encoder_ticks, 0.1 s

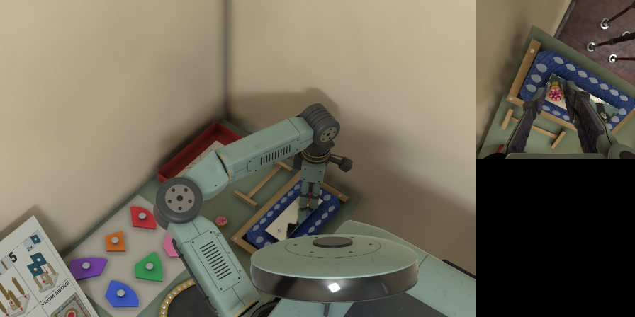R joints 11 110 84 102 69 92 40, 426 -440 57, 0 0 -100, -42 91 0, 35. Torso joints 533. Base. Camera -103 618 1559, 37 -53 -76, -81 -58 1
2179,3303,3001,3210,2831,3093,2505,35,533,0,0,2048

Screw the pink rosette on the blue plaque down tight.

2178,3307,3005,3208,2827,3088,2178,35,533,0,0,2048
